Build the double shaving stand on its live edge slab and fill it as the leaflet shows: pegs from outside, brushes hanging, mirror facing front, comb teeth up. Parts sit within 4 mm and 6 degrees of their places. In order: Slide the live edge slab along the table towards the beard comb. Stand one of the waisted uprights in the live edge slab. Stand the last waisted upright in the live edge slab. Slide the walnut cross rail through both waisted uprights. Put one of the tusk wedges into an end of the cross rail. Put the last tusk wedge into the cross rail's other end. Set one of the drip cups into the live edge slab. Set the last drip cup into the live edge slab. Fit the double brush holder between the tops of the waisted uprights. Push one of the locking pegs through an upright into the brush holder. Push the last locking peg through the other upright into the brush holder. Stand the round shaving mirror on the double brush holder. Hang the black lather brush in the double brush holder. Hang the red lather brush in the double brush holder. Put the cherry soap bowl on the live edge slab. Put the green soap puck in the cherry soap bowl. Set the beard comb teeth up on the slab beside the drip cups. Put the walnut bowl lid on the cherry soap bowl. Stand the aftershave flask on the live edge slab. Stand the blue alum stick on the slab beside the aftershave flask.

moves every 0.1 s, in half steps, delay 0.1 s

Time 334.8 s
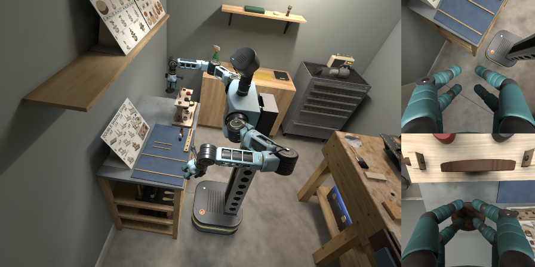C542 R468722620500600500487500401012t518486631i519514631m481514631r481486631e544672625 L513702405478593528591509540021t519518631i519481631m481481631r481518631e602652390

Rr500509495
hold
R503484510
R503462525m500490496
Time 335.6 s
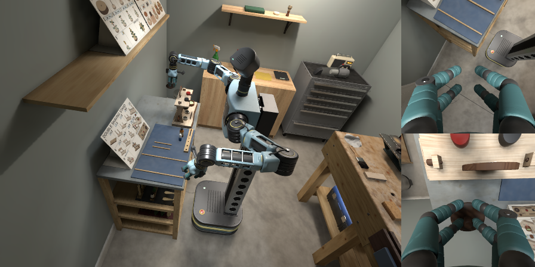C542 R469713628500600500487500401012t518486631i519514631m481514631r481486630e545669625 L513702405478593528591509540021t519518631i519481631m481481631r481518631e602652390

R553494618502498500500
R564526617
R569554606
R573572592r500511497
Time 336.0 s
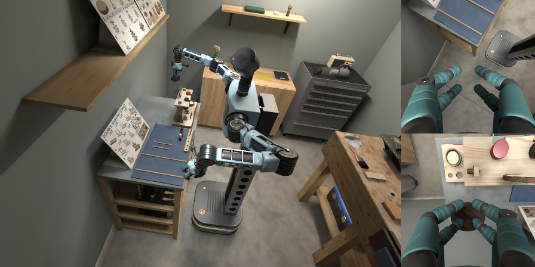C542 R477710649499600500488500401012t518485631i519514631m481514631r481485631e550668628 L513702405478593528591509540021t519518631i519481631m481481631r481518631e602652390

R575586574
R577596560
R577604544
R575610528502498502500
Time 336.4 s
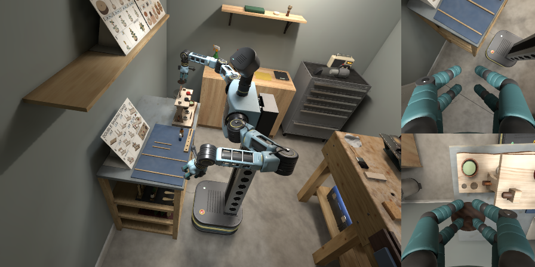C542 R492728664500600500488500401012t518485631i519514631m481514631r481486631e562671631 L513702405478593528591509540021t519518631i519481631m481481631r481518631e602652390

R573614509
R572616491
R568610474r500511496
R559604461
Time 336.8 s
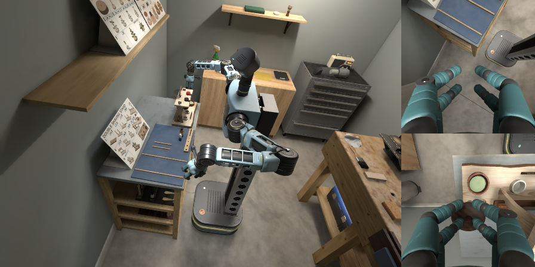C542 R504749666499600501489501401012t518485631i519514631m481514631r481486631e571671632 L513702405478593528591509540021t519518631i519481631m481481631r481518631e602652390

R546588457
R529568459
R516542472
hold
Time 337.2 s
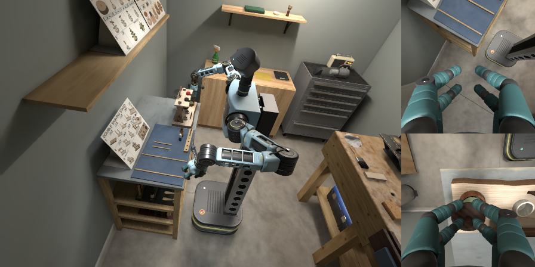C542 R511763659499600501489501401012t518485631i519514631m481514631r481486631e574671632 L513702405478593528591509540021t519518631i519481631m481481631r481518631e602652390

Rr500511495
hold
R500498498
hold
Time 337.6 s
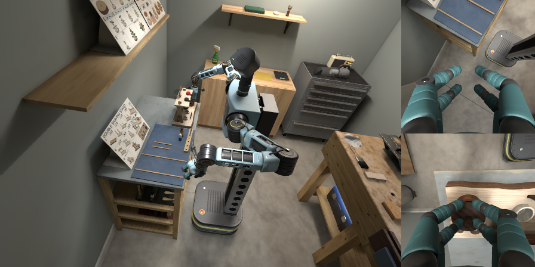C542 R512766658499600501489501401012t518485631i519514631m481514631r481486631e574671632 L513702405478593528591509540021t519518631i519481631m481481631r481518631e602652390

hold
R502502498
R502508498
R502512498r500511496
R502512498
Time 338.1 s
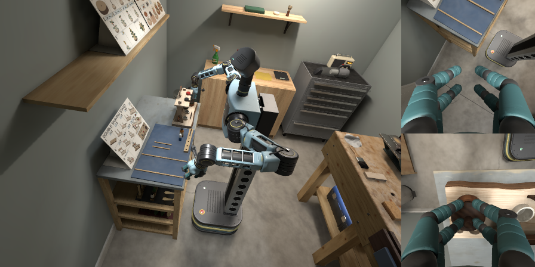C542 R512766657499600501489501401012t518485631i519514631m481514631r481486631e573672632 L513702405478593528591509540021t519518631i519481631m481481631r481518631e602652390

R502512498
R502512498
R502512498500502502500
hold
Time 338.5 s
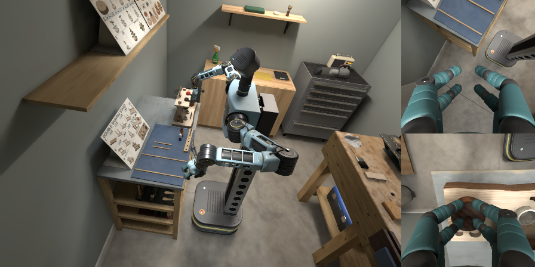C542 R512769657499600501489501401012t518485631i519514631m481514631r481486631e572673632 L513702405478593528591509540021t519518631i519481631m481481631r481518631e602652390

hold
hold
hold
Rt500494500i500507500m500498497r500504497
Rm500499497r500502497
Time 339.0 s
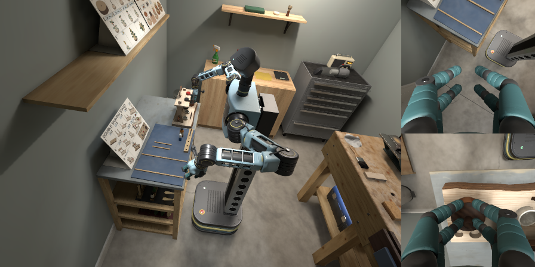C542 R512769657498600501488501401015t518484631i519515631m481514631r481486631e572673632 L513702405478593528591509540021t519518631i519481631m481481631r481518631e602652390

Rm500500497r500501497
Rm500501498r500500498
Rm500501499r500499499
Rm500502500r500498500
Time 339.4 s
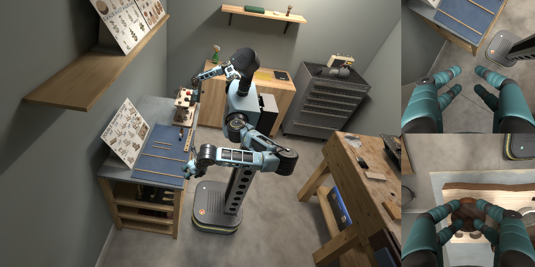C542 R512770657498600501488501401025t518480631i519521631m481516628r481485629e572673632 L513702405478593528591509540021t519518631i519481631m481481631r481518631e602652390

Rm500503502r500498501
Rm500504502r500496502
Rm500503502r500496502
Rm500503502
hold
Rr500498501
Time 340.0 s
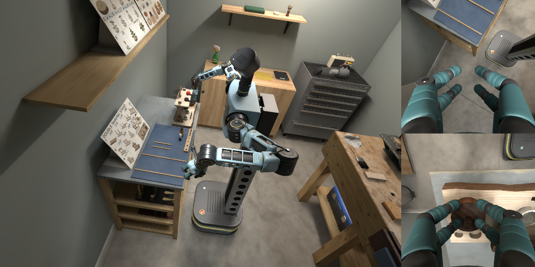C542 R512769657498600501488501401025t518480631i519521631m481519630r481481630e572673632 L513702405478593528591509540021t519518631i519481631m481481631r481518631e602652390

Rm500503501
hold
Rm500504501
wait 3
Rm500504501
hold
Rm500503501r500499500
Rm500503501
Rm500503501
Rm500503501
R502498500m500503502
R500476500
R502454500500498498500
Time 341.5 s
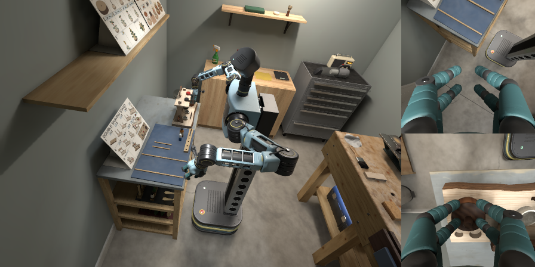C542 R512768657498600501488501401025t518480631i519521631m481523632r481479631e573672632 L513702405478593528591509540021t519518631i519481631m481481631r481518631e602652390

R511442511501494494500m500499499
R524452517501486490500t500498500i500502500m500499498r500499500
R551486513503470478500
R577524496504454466500r500499500
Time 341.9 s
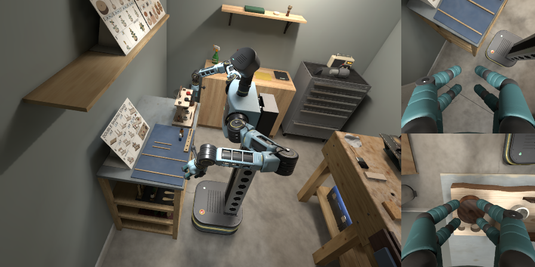C542 R516760659504600502497502400028t518478631i519522631m481522631r481478631e576669632 L513702405478593528591509540021t519518631i519481631m481481631r481518631e602652390

R595546466497444457500
R603550439490444454500
R600540412481450457500
R596532395475458460500
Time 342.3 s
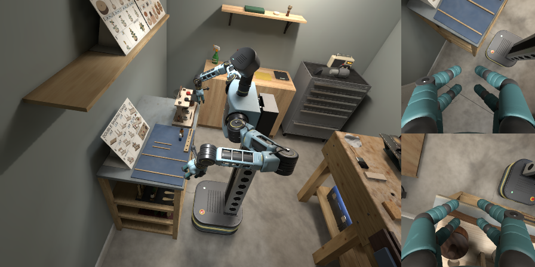C542 R532768653526597503526496404029t518478631i519523631m481523631r481478631e576669632 L513702405478593528591509540021t519518631i519481631m481481631r481518631e602652390

R590520382470466464500
R585512376466472465500
R577502373466478467500
R573492370466482467500
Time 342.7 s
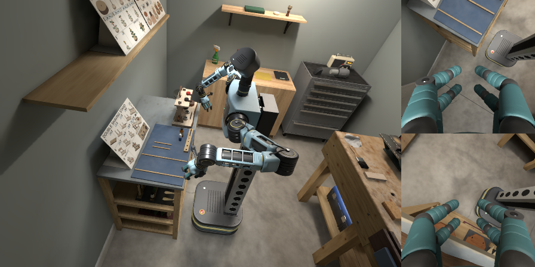C542 R549771629548587493544469415029t518478631i519523631m481523631r481478631e577670632 L513702405478593528591509540021t519518631i519481631m481481631r481518631e602652390

R569484368466484469500
R566476365466486469500
R559468366467486472500
R554460366467486472500
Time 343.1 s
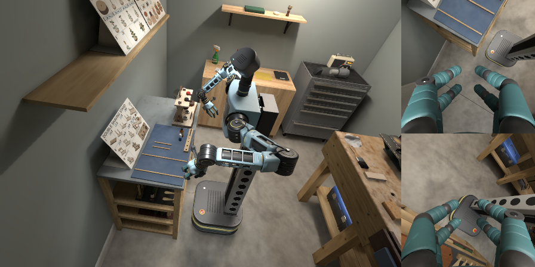C542 R560768608562577484544448427029t518478631i519523631m481523631r481478631e577671632 L513702405478593528591509540021t519518631i519481631m481481631r481518631e602652390

R544452364469486474500
R534448363471484476500e464532495
R514448363474482483500
R487450363479478493500
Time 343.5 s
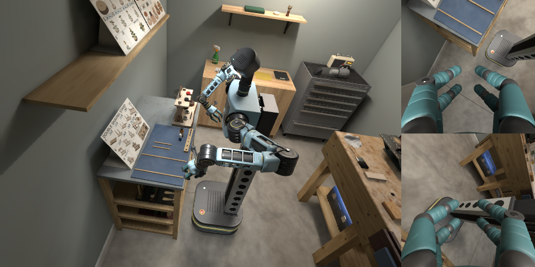C542 R567759584574563478542430442029t518478631i519523631m481523631r481478631e573675632 L513702405478593528591509540021t519518631i519481631m481481631r481518631e602652390

R449464377489478509500
R413482396499480526500
R383500422505486541500
R368510445509492552500e422522466
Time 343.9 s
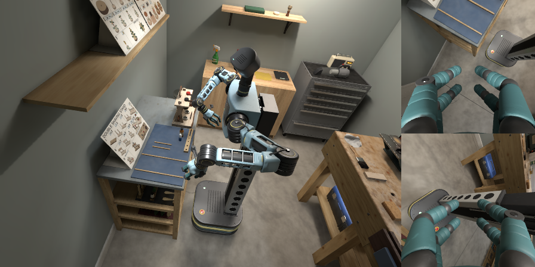C542 R557754563572568486555431452029t518478631i519523631m481523631r481478631e560684628 L513702405478593528591509540021t519518631i519481631m481481631r481518631e602652390

R359514466513498556500
R356510477513502558500
R354504487512506560500
R356496494512510562500
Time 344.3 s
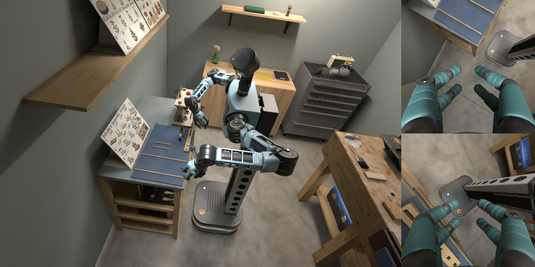C542 R531757558547588493575457449029t518478631i519523631m481523631r481478631e547688623 L513702404478593528591509540021t519518631i519481631m481481631r481518631e602652390

R359488500510512560500
R367482501509512558500
R391480504506510547500
R417482501505508537500
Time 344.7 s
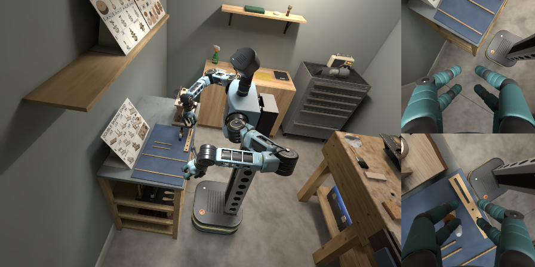C542 R506755558514599498581488443029t518478631i519523631m481523631r481478631e542687620 L513702404478593528591509540021t519518631i519481631m481481631r481518631e602652390

R451488502503506523500
R478494501
R494498501499502506500
hold
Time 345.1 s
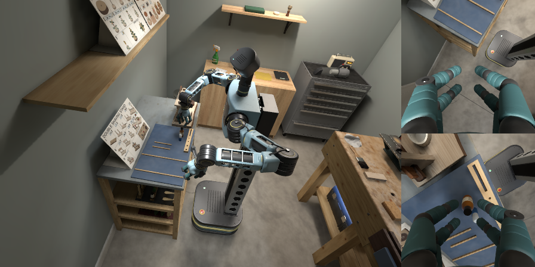C542 R497754558501600500580499440029t518478631i519523631m481523631r481478631e540686619 L513702404478593528591509540021t519518631i519481631m481481631r481518631e602652390

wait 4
R504500502
hold
hold
hold
R502516500
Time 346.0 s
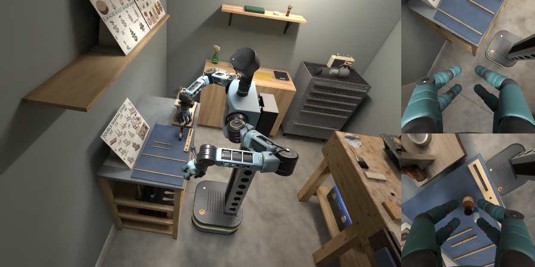C542 R497754558501600500580499440029t518478631i519523631m481523631r481478631e541686620 L513702404478593528591509540021t519518631i519481631m481481631r481518631e602652390

R502530500
R502540498e495510493
R502540498e495510493
R502538500e495508493
